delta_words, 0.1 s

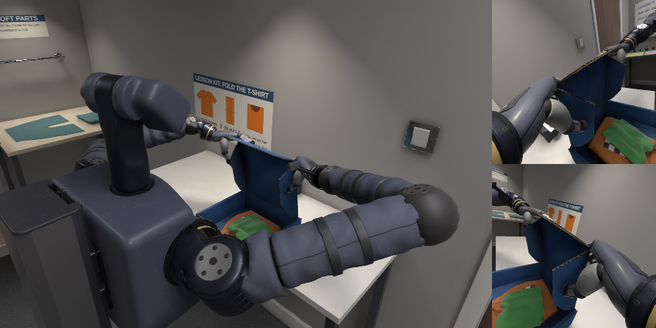R 140 494 896, -41 79 46, 9 -47 88, 64, tips 16 7 125, 21 86 125, 4 86 125, -13 87 122, -27 87 110. L -5 493 1036, 48 78 -40, -87 47 -13, 63, tips 17 -8 124, 21 -86 126, 4 -86 125, -13 -87 122, -27 -87 110. Base. Camera 1549, 1 44 90, 100 -1 0

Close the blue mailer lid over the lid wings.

R left 2 down 3 near 1 tipaway 1 tipright 1 close 2t502502500i500500500m501500500r500499500l499503499 L left 1 down 3 near 2 tipaway 1 tipright 1 close 1t501499500i500500500m500500500r500501500l499497499 B500500500
